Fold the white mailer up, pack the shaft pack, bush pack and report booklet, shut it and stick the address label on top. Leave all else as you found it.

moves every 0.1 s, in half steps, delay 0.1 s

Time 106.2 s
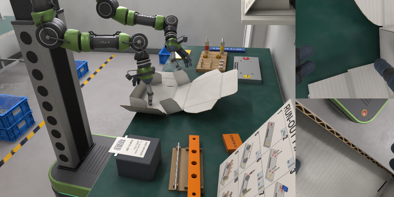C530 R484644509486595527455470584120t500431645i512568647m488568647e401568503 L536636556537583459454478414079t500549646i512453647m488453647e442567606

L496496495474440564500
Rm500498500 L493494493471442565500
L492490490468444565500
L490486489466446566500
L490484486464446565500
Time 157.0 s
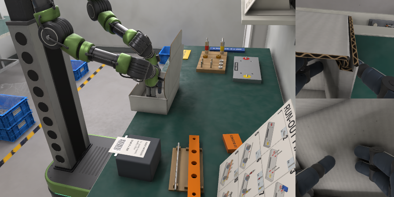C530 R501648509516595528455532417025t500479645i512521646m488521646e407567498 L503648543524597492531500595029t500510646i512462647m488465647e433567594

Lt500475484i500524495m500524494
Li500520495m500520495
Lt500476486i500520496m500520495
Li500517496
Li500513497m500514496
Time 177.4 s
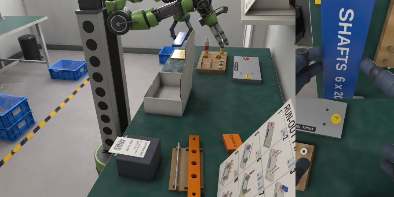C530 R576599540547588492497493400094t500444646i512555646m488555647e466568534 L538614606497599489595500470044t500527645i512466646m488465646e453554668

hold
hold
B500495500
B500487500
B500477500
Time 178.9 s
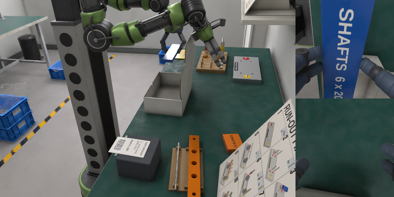C530 R560599488547588492496493400094t500444646i512555646m488555647e450568482 L522615554496599488595500469044t500527645i512466646m488465646e438554617

B500440499
B501444499
B501449499
B500456500
B500464500
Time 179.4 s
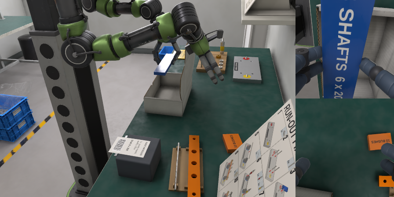C530 R550599453547588492496493400094t500444646i512555646m488555647e438568446 L512614520496599488595500469044t500527645i512466646m488465646e427555581

B500473500
B500481499
B500491500
hold
hold
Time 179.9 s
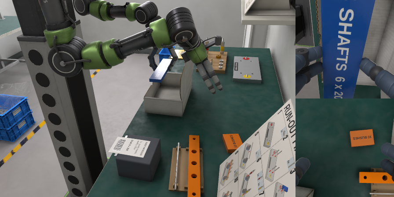C530 R546599442547588492496493400094t500444646i512555646m488555647e436568438 L508614509496599488595500469044t500527645i512466646m488465646e424554572

hold
hold
hold
L500500496
L514516492
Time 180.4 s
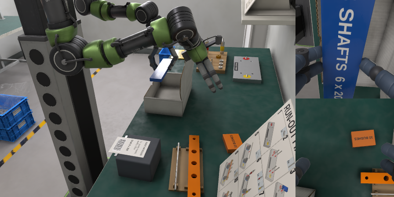C530 R547599444547588492496493400094t500444646i512555646m488555647e436568438 L509615510496599488595500469044t500527645i512466646m488465646e425554573

L534536488500498500500
L547548485
L550548484
L535532489
L518514495
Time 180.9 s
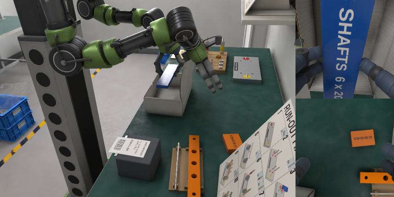C530 R546599443547588492496493400094t500444646i512555646m488555647e436568438 L516622507496599488595501470044t500527645i512466646m488465646e430559567

hold
L497498501
Lt500490498i500512498m500511498
hold
hold
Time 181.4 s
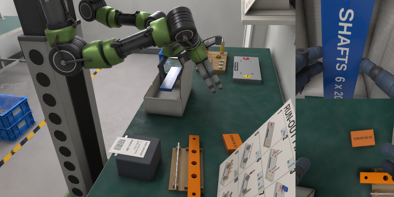C530 R546599443547588492496493400094t500444646i512555646m488555647e436568438 L518624507496599488595500470044t500527645i512466646m488465646e431560565

L499524494501498498500
L498550489
L496572491
L499576494
L498576499
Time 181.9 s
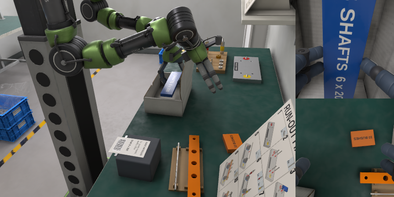C530 R546599443547588492496493400094t500444646i512555646m488555647e436568438 L518632505496599489596500471045t500528645i512466646m488466646e433561565

L497572501
L497560501
L497544501
L499524502
hold
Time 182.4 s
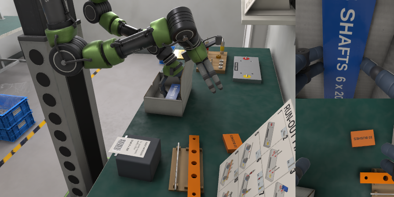C530 R547599443547588492496493400094t500444646i512555646m488555647e436568438 L518647505497599489596500471045t500528645i512466646m488466646e437562563

hold
L498498499
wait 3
Lt500491498i500508499m500507499
Lt500497500i500503500m500503500
Lt500501500i500499500m500499500
Lt500502500i500498500m500498500
Lt500503500i500497500m500497500
Lt500503500i500496500m500496500
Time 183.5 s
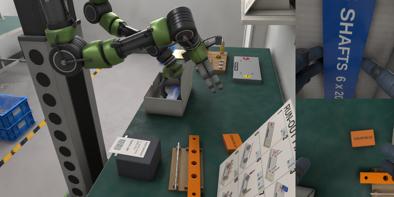C530 R546599443547588492496493400094t500444646i512555646m488555647e436568438 L518648505497599489596500471049t500530646i512464646m488464647e437562563

L497500501t500503500i500497500
Li500500499m500500499
Lt500502500i500502500m500502500
Lt500502500
Lt500502499
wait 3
R518536478502500508500 L500452500t500501500
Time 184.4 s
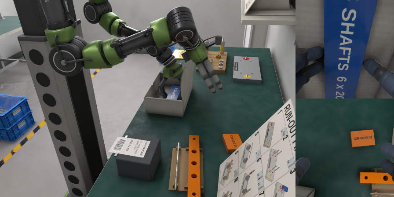C530 R546599443547588492496493400094t500444646i512555646m488555647e436568438 L518648505497599489596500471053t500534645i512464646m488464647e437562563

R541576455504498519500 L500406500
R558604435507498526500 L500372500
R562612428508498529500 L500374500t500503501
R560610424509500527500 L498412499
R553600427508500524500 L498454499
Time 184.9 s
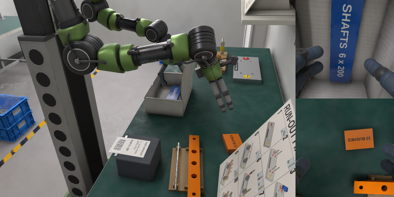C530 R555615434535594495498496400094t500444646i512555646m488555647e450566435 L518630505497599488596500471054t500535645i512464646m488464647e433560565

R535566449506500516500
hold
hold
hold
R497498501 L496500502
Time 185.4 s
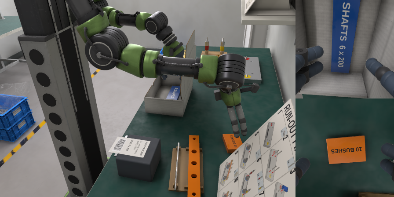C530 R562629424524597500498500400094t500444646i512555646m488555647e466561429 L519624505496599489596500471056t500537646i512464646m488464647e433560566

R498504499 L497500501
R501526498
R499550497
R499564497
R498566496
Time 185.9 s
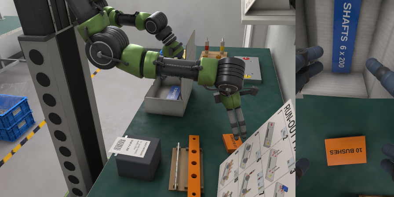C530 R562633424524597500498500400094t500444646i512555646m488555647e467560429 L518624505496599489596500471056t500537646i512464646m488464647e433560566

R498558499
R498550499
R497542501
R498536499
R497524501
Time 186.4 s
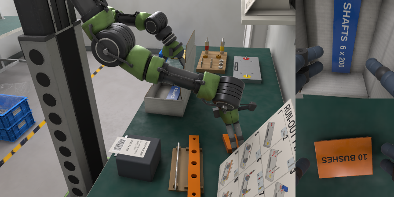C530 R563646424524597500498500400094t500444646i512555646m488555647e472558427 L518624505497599489596500471056t500537646i512464646m488464647e433560566

hold
hold
hold
Rt500504500i500495500m500495500
Rt500505500m500494500
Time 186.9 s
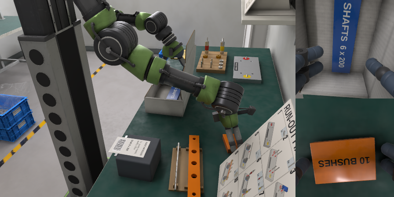C530 R562649424524597499498500400094t500444646i512555646m488556646e474557427 L518624505497599489596500471056t500537646i512464646m488464647e433560566

Ri500494500
Rt500505500i500494500m500494500
Rt500505500i500494500m500494501
Rt500505500i500494500m500494501
Rt500499500i500495500m500494501
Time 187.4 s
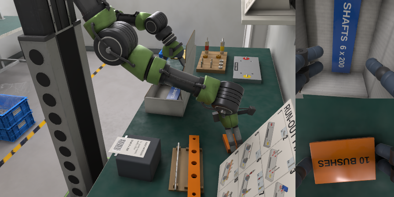C530 R562649423524597499498500400081t500451646i512547646m488551646e473557427 L518624505496599489596500471056t500537646i512464646m488464647e433560566

Rt500499500i500499500
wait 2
Rm500495500
hold
Rt500503500i500497500m500498500
Rt500508500i500494500m500495500
Rt500512500i500490500m500492501
Rm500491501
Rt500511499i500488499m500489500
Ri500486499
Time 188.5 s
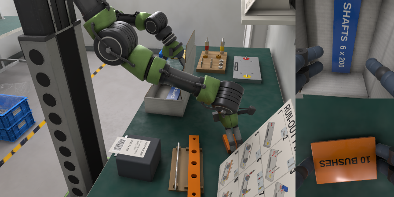C530 R562649423524597499498499400075t500454646i512546647m488547647e473557427 L518624505497599489596500471056t500537646i512464646m488464647e433560566

Rt500510499
hold
R499500502
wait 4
L499500502
hold
hold
L499498502
hold
hold
R499478502 L489492533506500499500t500508500i500492500m500492500
R499452502 L476486565511500498500t500517500i500483500m500483500
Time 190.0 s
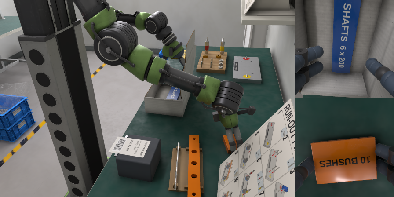C530 R562649423524597499498499400074t500454645i512545646m488546646e474557427 L518624506497599489596500471056t500537646i512464646m488464647e432560566

R500416500 L465480589517500496500t500524500i500476500m500476500
R495396497499496497500 L462478587518500497500t500523500i500477500m500478500
R493404496496486495500 L470482562514500497500t500518500i500482500m500482500
R494428494492474495500 Lt500510499
R493458496488462493500
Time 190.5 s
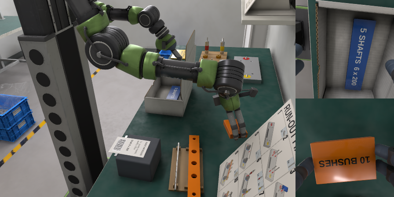C530 R562631423526597499503498400074t500453645i512545646m488545647e467561428 L512620522499600499596501471114t500566646i512435647m488435647e420554567

R493474496483452489500
R487484494480444487500
R481488493476438485500
R470490491470434484500
R461494487467430481500
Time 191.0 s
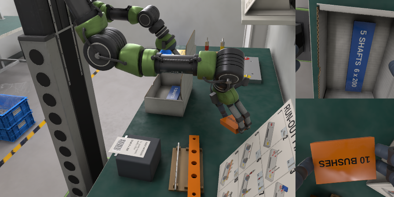C530 R560626421535593498541482410074t500453645i512545646m488545647e465562429 L512620522499600500596501471119t500569645i512432647m488432647e420554567

R453494480463424484500
R447496476462420485500
R438494468463418491500
R427496461463418495500
R416496454464416501500
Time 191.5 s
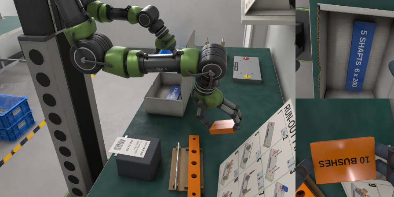C530 R548625415548588498581455462074t500453645i512545646m488545647e452566433 L512620522499600500596501471119t500569645i512432647m488432647e420554567

R403498448465416504500
R392498446465414506500t500512500i500488499m500494500
R384498443467414507500
R381494449470414514500
R381488453474416522500
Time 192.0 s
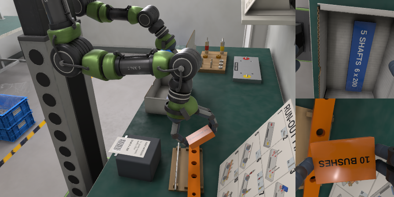C530 R527625404544589506586456524074t500453645i512544646m488545647e439568436 L512620522499600500596501471119t500569645i512432647m488432647e420554567

R385480458480420532500
R387476462484422540500
R393472468490428546500
R399470472493434548500
R409470476496442544500
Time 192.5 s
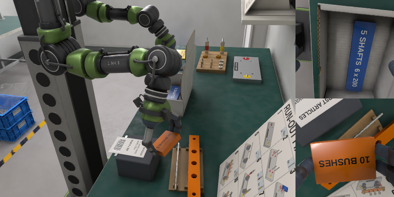C530 R501621396513598512564482575074t500453645i512545646m488545647e428568440 L512620522499600500596501471119t500569645i512432647m488432647e420554567

R417470478496448540500
R423472480497452538500
R432474483496458533500
R453482489498472522500
hold
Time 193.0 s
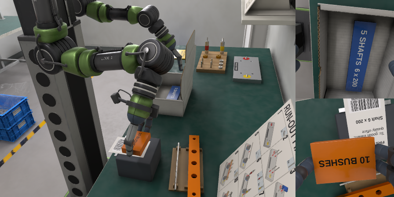C530 R483615391480598508534499594074t500453645i512545646m488545647e424568442 L512620522499600500596501471119t500569645i512432647m488432647e420554567

R494498498500496504500
R500500500
hold
hold
hold
hold
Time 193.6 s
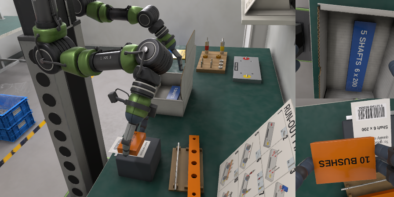C530 R481614391477597507531500595074t500453645i512545646m488545647e423568442 L512620522499600500596501471119t500569645i512432647m488432647e420554567

R499500502
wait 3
B500501500
B500505500
B499512500
B497520500
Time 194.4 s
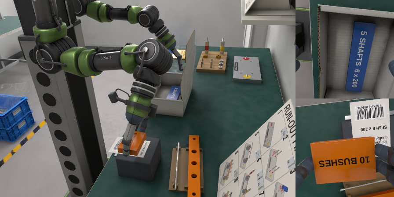C530 R482615391477597508531500595074t500453645i512545646m488545647e423568443 L512620523499600500596501471119t500569645i512432647m488432647e420554568

B496528500
B495535500
B495542501
B494548501
B493554500
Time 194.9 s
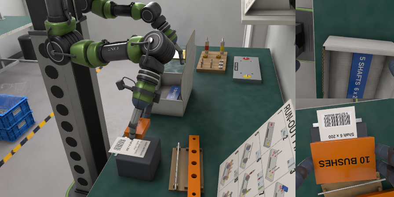C530 R485615410477597508531500595074t500453645i512545646m488545647e426568459 L516620542499600500596501471119t500569645i512432647m488432647e423554584

B492558500
B492561500
B492564501
B492566501
B492567500
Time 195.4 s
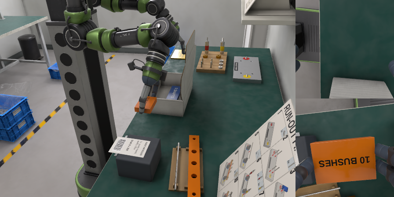C530 R492615447477597507530500595074t500453645i512545646m488545647e434568499 L522620579499600500596501471119t500569645i512432647m488432647e430554623

B492567500
B492565500
B492562501
B492559501
B493555500
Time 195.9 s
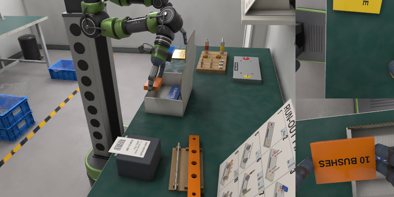C530 R498614480477597507530500595074t500453645i512545646m488545647e439568528 L528620611499600500596501471119t500569645i512432647m488432647e435554652

B494550500
B494544500
B495538500
B496531500
B497523500
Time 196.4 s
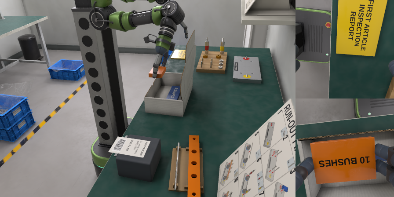C530 R503614505477597507530500595074t500453645i512545646m488545647e444568554 L533620636499600500596501471119t500569645i512432647m488432647e440554678

B498514500
B499506500
hold
hold
hold
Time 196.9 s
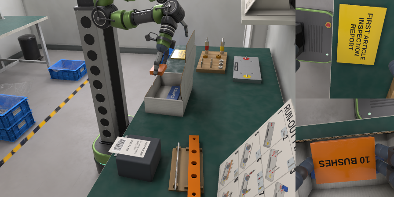C530 R504615509477597507530500595074t500453645i512545646m488545647e445568561 L534620641499600500596501471119t500569645i512432647m488432647e441554686

hold
hold
hold
hold
hold
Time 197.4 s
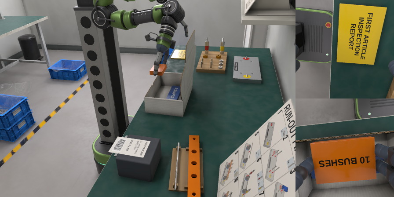C530 R504614510477597507530500595074t500453645i512545646m488545647e445568561 L534620641499600500596501471119t500569645i512432647m488432647e441554685

hold
R502536501
R503566502500498500500
R503562502
R502532501
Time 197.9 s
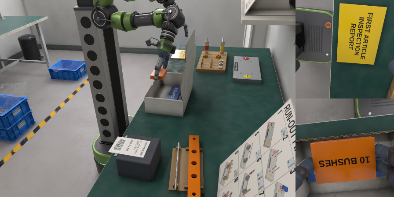C530 R504622510477597507530500595074t500453645i512545646m488545647e445568561 L534620641499600500596501471119t500569645i512432647m488432647e441554685

hold
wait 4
R498498499
hold
hold
hold
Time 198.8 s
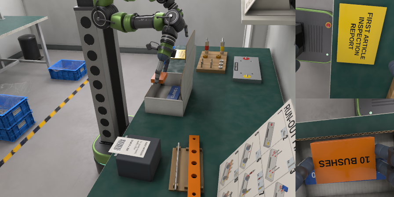C530 R504624509477597507530500596074t500453645i512545646m488545647e445568561 L534620641499600500596501471119t500569645i512432647m488432647e441554685

R500524500
R498552499
R498572499
R500574500
R500574500
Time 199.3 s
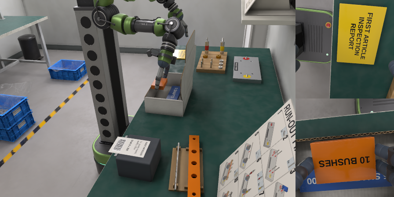C530 R504635509477597507530500596074t500453645i512545646m488545647e446568560 L534620641499600500596501471119t500569645i512432647m488432647e441554685

R500572500
R500560500
R504542500
R511524498
R517512496
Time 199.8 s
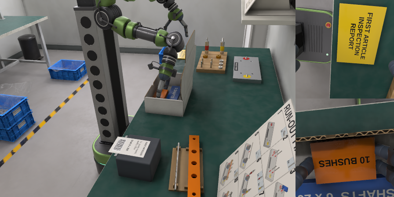C530 R505647509477597507530500596074t500453645i512545646m488545647e449568559 L534620641499600500596501471119t500569645i512432647m488432647e441554685

hold
hold
R503500499
hold
R500498500
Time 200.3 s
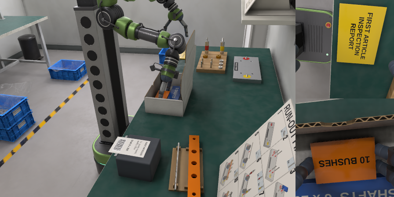C530 R507648508477597507529500596074t500453645i512545646m488545647e451568558 L534620641499600500596501471119t500569645i512432647m488432647e441554685

hold
Rt500509500i500491500m500495500
Rt500503500i500497500m500498500
Rt500499500i500501500m500501500
Rt500498500i500502500m500502500
Rt500497500i500503500m500504500
Rt500496500i500504500m500504500
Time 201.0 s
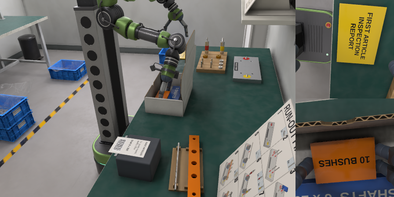C530 R507648508477597507529500596078t500451645i512547647m488547647e451568558 L534620641499600500596501471119t500569645i512432647m488432647e441554685

Rt500496500i500505500m500504500
Rt500498500
Ri500502500
hold
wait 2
R499454502 L535538494
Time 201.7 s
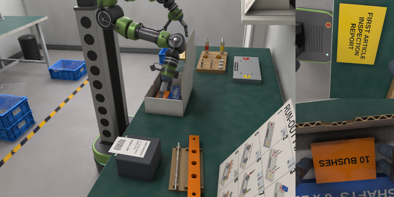C530 R507648508477597507530500596086t500447645i512551647m488551647e451568558 L534620641499600500596501471119t500569645i512432647m488432647e441554685

R501408503 L565570487500498500500
R501376503 L562566487
R501376503 L535534494
R499412502
R496454502 L500500500
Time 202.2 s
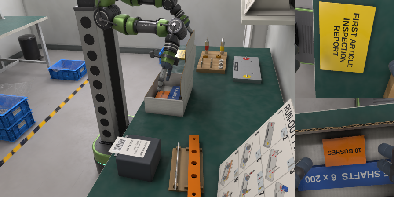C530 R507628509477597507529500596086t500447645i512551647m488551647e448568560 L543630639498600500596502472119t500569645i512432647m488432647e449559679

hold
hold
hold
hold
hold
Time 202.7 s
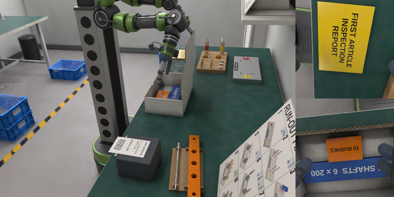C530 R507624509477597507529500596086t500447645i512551647m488551647e448568560 L543630639499600500596501472119t500569645i512432647m488432647e449559679

L496524502
L493550503501500498500
L493566503
L493566503
L496560502500498500500
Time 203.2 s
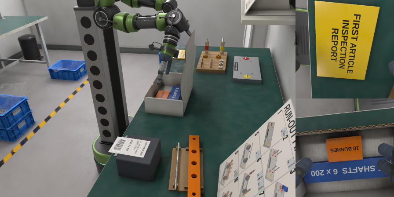C530 R507624509477597507530500596086t500447645i512551647m488551647e448568559 L542637639499600500596501472119t500569645i512432647m488432647e450560679

L497552501
L497544501
L497538501
L499524502
hold
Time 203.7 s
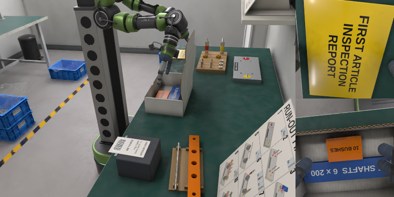C530 R507624509477597507530500596086t500447645i512551647m488551647e448568559 L542649639499600500596501473119t500569645i512432647m488432647e453561678

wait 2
Lt500494501i500504500m500504500
hold
Li500504500
L497502501t500495500i500504500m500504500
Li500504500m500504500
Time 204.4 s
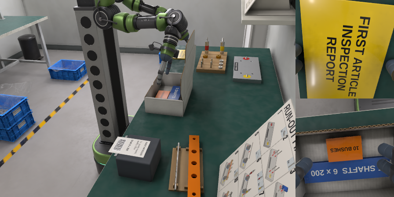C530 R507624509477597507530500596086t500447645i512551647m488551647e448568559 L542650640499600500596501473112t500565646i512436647m488435647e453561677

Lt500495500i500504500m500504500
Lt500495500i500505500m500504500
Lt500494500i500505500m500505500
Lt500494500i500505500m500505500
Lt500499500i500501500m500505500
Lm500506500
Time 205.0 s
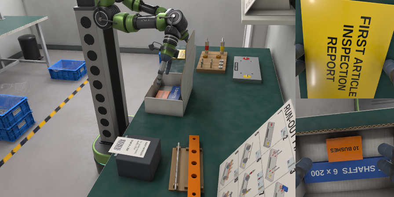C530 R507624509477597507530500596086t500447645i512551647m488551647e448568559 L542650639499600500596501473102t500560645i512440646m488440646e453561677

Lt500495501i500503501m500503501
Lt500491501i500506501m500504501
Lt500489501i500507501m500504501
Lm500505501
Lm500506501
